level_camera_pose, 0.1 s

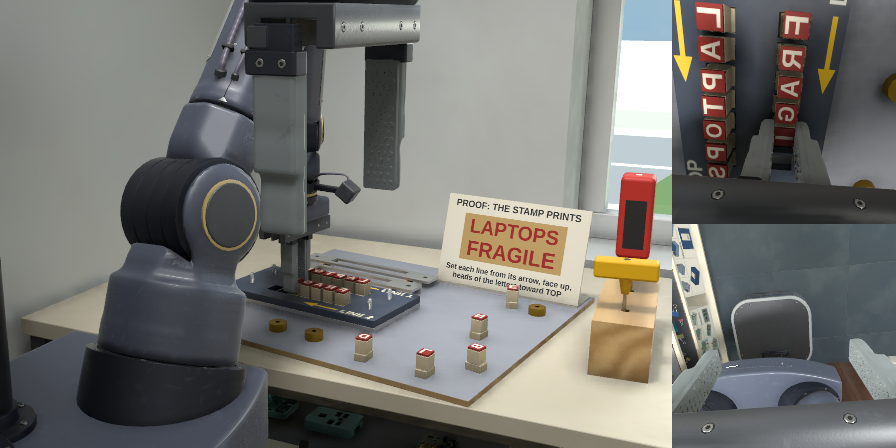R 2 89 449, 0 100 0, -43 0 -90, 110. L -56 384 1210, 0 100 0, -56 0 -83, 16. Base. Camera 427, 0 24 97, 100 -1 0
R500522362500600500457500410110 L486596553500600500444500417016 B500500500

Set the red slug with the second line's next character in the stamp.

L486596552500600500444500417007
